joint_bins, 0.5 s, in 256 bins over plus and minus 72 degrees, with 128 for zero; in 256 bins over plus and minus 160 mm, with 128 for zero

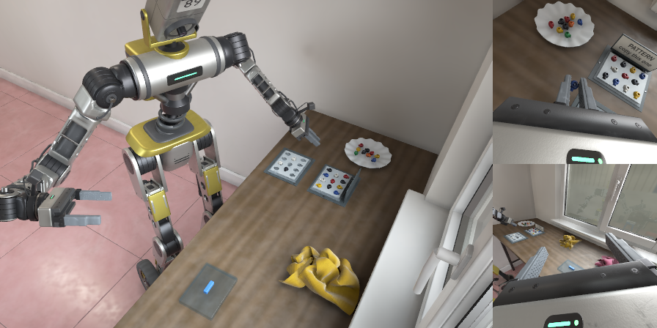R joints -10 37 47 104 -57 89 -81, 355 -376 1094, 54 84 -7, 80 -48 35, 110. L joints -57 31 23 124 -9 -46 -109, 232 501 818, 53 52 -67, 70 -71 0, 16. Torso joints 455. Base. Camera 1053 -510 1821, -58 47 -67, 60 80 4

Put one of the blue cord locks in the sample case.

128 128 128 128 128 128 128 255 123 96 104 141 87 128 130 24 128 128 128 128
